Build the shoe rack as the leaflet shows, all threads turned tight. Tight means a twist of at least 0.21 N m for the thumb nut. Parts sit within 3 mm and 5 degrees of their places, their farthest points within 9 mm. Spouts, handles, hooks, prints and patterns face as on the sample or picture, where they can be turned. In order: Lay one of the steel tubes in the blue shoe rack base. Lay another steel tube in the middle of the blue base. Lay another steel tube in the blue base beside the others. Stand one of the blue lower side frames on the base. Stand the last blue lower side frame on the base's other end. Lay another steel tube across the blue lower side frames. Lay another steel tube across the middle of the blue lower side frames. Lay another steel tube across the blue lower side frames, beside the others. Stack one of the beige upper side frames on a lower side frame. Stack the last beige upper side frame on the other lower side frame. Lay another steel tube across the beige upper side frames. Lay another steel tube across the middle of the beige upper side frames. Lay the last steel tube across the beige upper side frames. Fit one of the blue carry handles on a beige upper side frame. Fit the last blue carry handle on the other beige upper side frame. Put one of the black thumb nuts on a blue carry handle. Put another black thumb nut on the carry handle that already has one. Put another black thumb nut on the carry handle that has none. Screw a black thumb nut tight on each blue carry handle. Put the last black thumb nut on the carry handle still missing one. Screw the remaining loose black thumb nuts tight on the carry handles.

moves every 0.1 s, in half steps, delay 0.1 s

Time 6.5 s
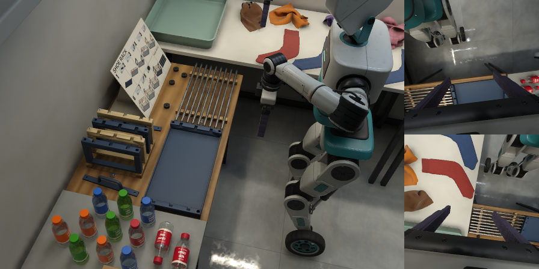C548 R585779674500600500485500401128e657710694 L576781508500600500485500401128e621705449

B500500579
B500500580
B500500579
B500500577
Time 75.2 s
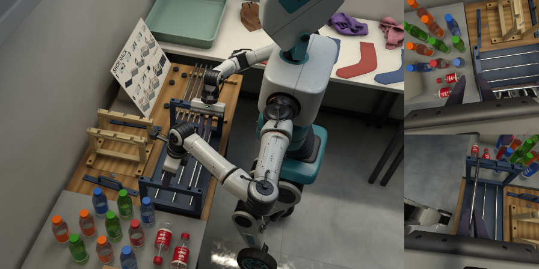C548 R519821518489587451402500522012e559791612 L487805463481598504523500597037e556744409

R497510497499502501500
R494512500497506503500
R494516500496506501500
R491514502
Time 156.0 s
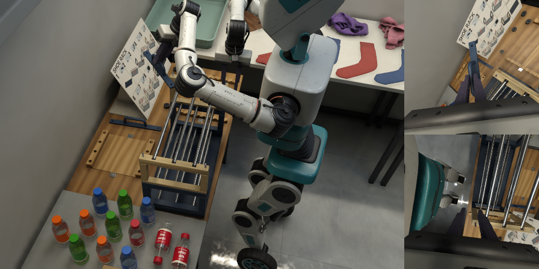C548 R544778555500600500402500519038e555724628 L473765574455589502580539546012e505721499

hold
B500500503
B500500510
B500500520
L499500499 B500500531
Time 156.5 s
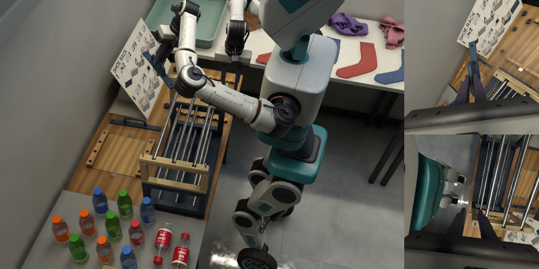C548 R543778553500600500401500516038e552724627 L472765569455589501578539549012e507721496

L497500497 B500500542
R500500497500498500500 B500500551
L500500497 B500500558
B500500565
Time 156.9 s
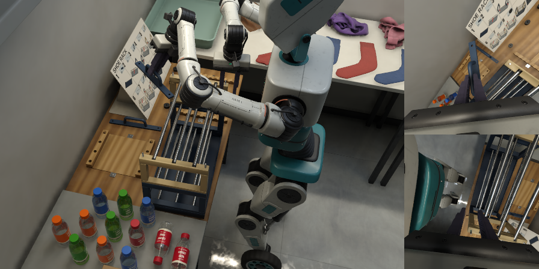C548 R542778545500600500400500503038e539724617 L468765551455589495572539558012e514721480

B500500571
B500500575
B500500577
L501498499 B500500578
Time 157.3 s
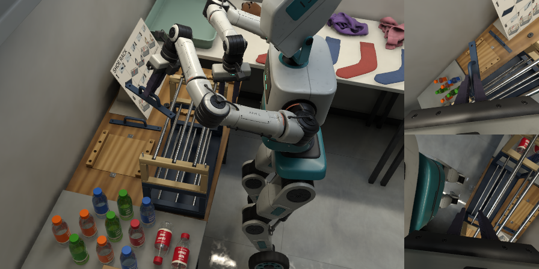C548 R541778529500600500402500481038e523724599 L468765520458589486557539572012e528721460

B500500578
B500500576
B500500572
R500500500 B500500567
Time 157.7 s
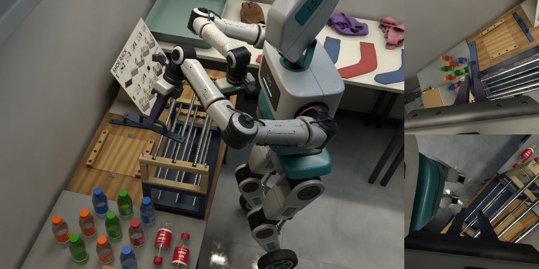C548 R545778511500600500410500456038e510724576 L478765483463589475536539585012e548721442

B500500561
L499500501 B500500553
B500500544
B500500535
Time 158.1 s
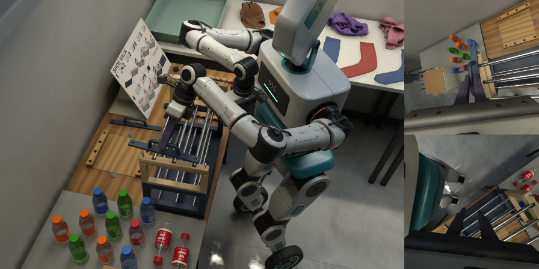C548 R550778500500600500419500442038e505724559 L488765462467589469522539590012e564721433

L500500503 B500500525
R499500501 B500500514
L498500504
hold
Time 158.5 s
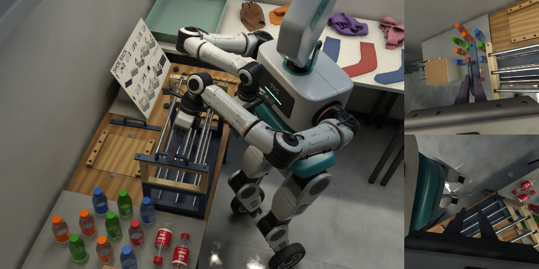C548 R552778497500600500422500438038e504724554 L492765456469589468517539591012e569721432

hold
hold
L504504513
L504508529500500503500
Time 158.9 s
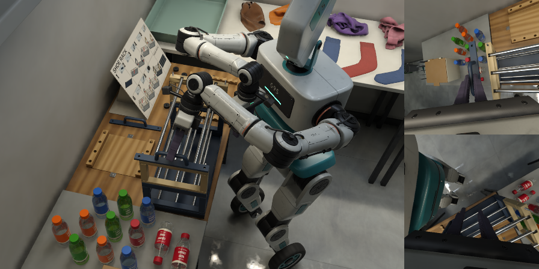C548 R552778498500600500422500438038e504724554 L491765457469589467517539590012e569721432

L507512544498500504500
L509516549500500503500
L506520537500500503500
L503522521
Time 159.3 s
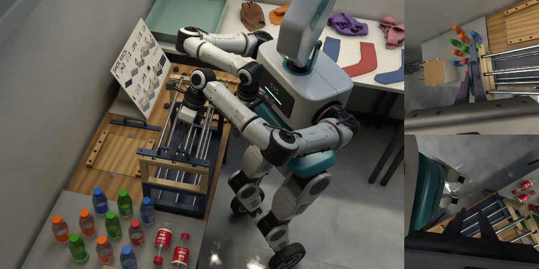C548 R552778498500600500422500438038e504724554 L493768467467588467516540590012e566721435

L502520509501500501500
L501518501
L500516500
L500514500
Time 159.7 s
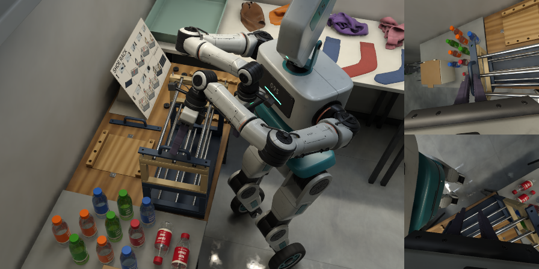C548 R552778498500600500422500438038e504724554 L493773468466588467516540590012e566723434

L500508500
hold
hold
L501506499
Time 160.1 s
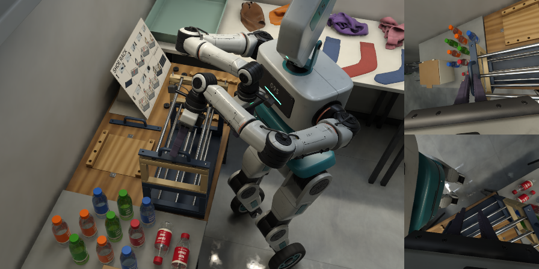C548 R552778498500600500422500438038e504724554 L493774468466588467516540590012e566724434

L501514499
L500518500
L501516501
L501510501
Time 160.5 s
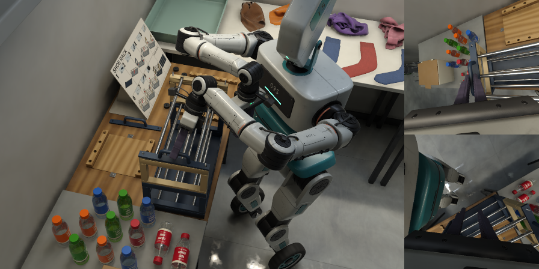C548 R552778498500600500422500438038e504724554 L493776468466588467516540590012e566725434

hold
hold
L501504499501500501520
hold
hold
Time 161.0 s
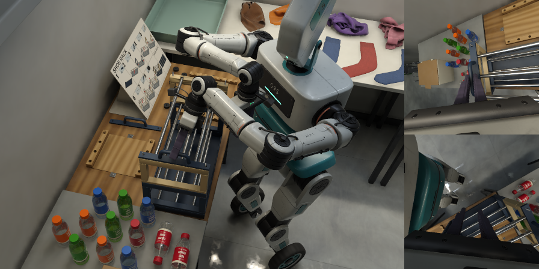C548 R552778498500600500422500438038e504724554 L493777468466588467516540590012e566725434

L500502500
L500498503500500500500
L501484507
L502468509500500500506
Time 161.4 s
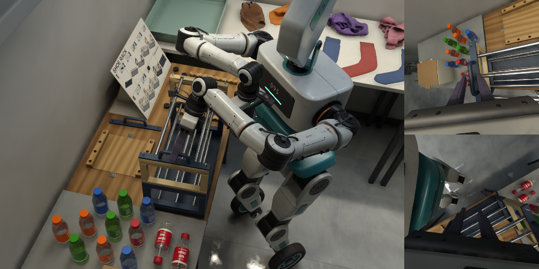C548 R552778498500600500422500438038e504724554 L493777468466588467516540590032e566725434

L511454498503500497500
L520444477506500495500
L528446448509502492500
R499500501500500500494 L534454424511502488500e552472453
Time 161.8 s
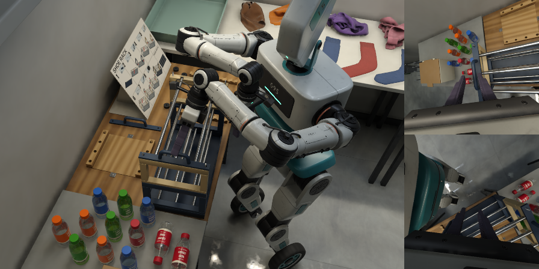C548 R552778498500600500422500438038e504724554 L496766465468590470518537591038e570721431

R487500506500506500500 L539464412511502488500e560474450
R474500516500514500500 L539472409511502488500
R455500527500522500500 L541480407511502488500
R436500536500528500500 L541486405511502488500e552498459
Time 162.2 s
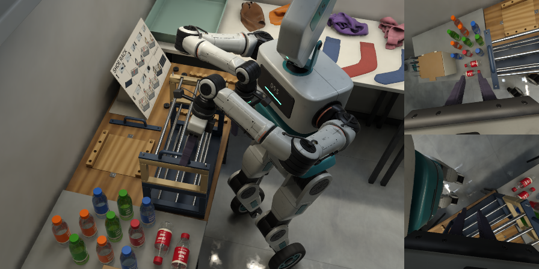C548 R548778500500600500417500444032e501725560 L505759446476595478522527594038e582718420

R425500543500534500500 L541488405509500486500e556490466
R421500547500538500500 L542486406509500489500
R419500548501538501500 L542488406509502489500e541496477
R419500548501536501500e498488582 L541488405511502488500e535492485
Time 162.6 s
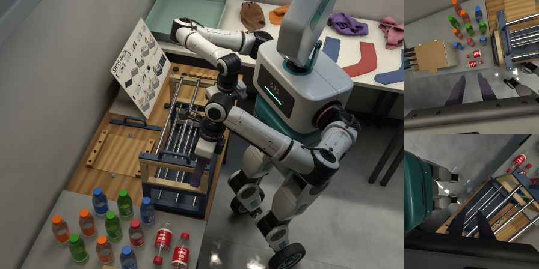C548 R531778510500600499405500467032e497727577 L514756425484598486525517595038e593717413

R420500545500538500500e504484580 L542486403508500488500e526492490
R418498546500538500500 L542488406508502488500e520488495
R418500546501538501500 L539488409508502488500e510488502
R418500546501538501500 L538488413509500489500e498488507
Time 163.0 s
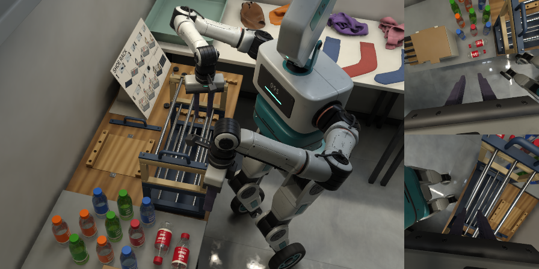C548 R513778520500600499400500496032e498726594 L523753404493600494528507596038e597715412

R419500548501536501500 L531490430506502492500e494486511
R421500547500536500500 L521492446503502495500e488490511
R421500547500538500500 L515494463500500494500
R421502547501538501500 L510496472500500494500
